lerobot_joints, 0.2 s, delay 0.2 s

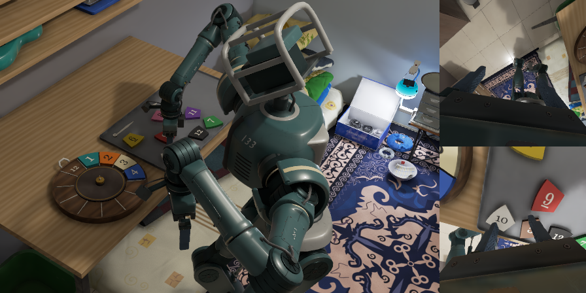R joints 20 103 -56 132 -106 56 50, 246 -399 62, 0 0 -100, -21 -98 0, 64. L joints 122 63 -85 118 -59 111 -118, 329 259 387, 0 0 -100, 0 -100 0, 110. Torso joints 375. Base. Camera 495 1154 1412, -20 -73 -65, -98 21 6
{"right_j1.pos": 19.7, "right_j2.pos": 102.9, "right_j3.pos": -55.9, "right_j4.pos": 131.7, "right_j5.pos": -105.7, "right_j6.pos": 55.6, "right_j7.pos": 50.3, "right_grip.pos": 58, "left_j1.pos": 122.4, "left_j2.pos": 62.7, "left_j3.pos": -85.5, "left_j4.pos": 118.2, "left_j5.pos": -59.5, "left_j6.pos": 111.1, "left_j7.pos": -118.0, "left_grip.pos": 100, "t1.pos": 375.2, "forward.pos": 0.0, "left.pos": 0.0, "turn_left.pos": 0.0}

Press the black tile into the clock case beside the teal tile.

{"right_j1.pos": 16.0, "right_j2.pos": 120.4, "right_j3.pos": -71.6, "right_j4.pos": 132.1, "right_j5.pos": -101.7, "right_j6.pos": 32.4, "right_j7.pos": -2.2, "right_grip.pos": 58, "left_j1.pos": 122.4, "left_j2.pos": 62.6, "left_j3.pos": -85.5, "left_j4.pos": 118.2, "left_j5.pos": -59.5, "left_j6.pos": 111.1, "left_j7.pos": -118.0, "left_grip.pos": 100, "t1.pos": 375.1, "forward.pos": 0.0, "left.pos": -0.1, "turn_left.pos": 0.0}
